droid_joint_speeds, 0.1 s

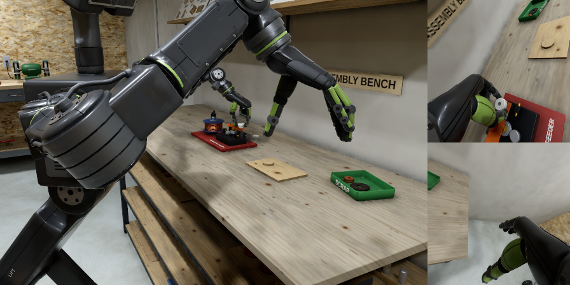R joints 100 52 -64 103 -105 98 -134, 500 -247 293, 0 0 -100, 100 0 0, 96, tips 15 -12 123, 21 106 124, 4 106 125, -13 107 122, -28 104 102. L joints 67 106 -74 85 116 -52 -34, 349 628 101, 1 2 -100, -99 11 -1, 14, tips 17 -27 124, 15 -65 125, 7 -45 62, -10 -43 56, -22 -42 51. Torso joints 388. Base. Camera 428 -825 435, -13 95 -27, 99 13 -1

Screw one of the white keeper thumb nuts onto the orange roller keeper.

[0.00, 0.00, 0.00, 0.00, 0.00, 0.00, 0.00, 0.00, 0.000, 0.000, 0.000, 0.000, 0.000, 0.000, 0.000, 0.000, 0.000, 0.000, 0.000, 0.000, 0.000, 0.000, 0.000, 0.02, 0.10, -0.05, 0.06, 0.06, 0.01, -0.06, 0.82, 0.001, 0.014, 0.000, 0.000, -0.013, 0.000, 0.000, 0.000, 0.000, 0.000, 0.000, 0.000, 0.000, 0.000, 0.000, 0.000, 0.000, 0.000, 0.00]
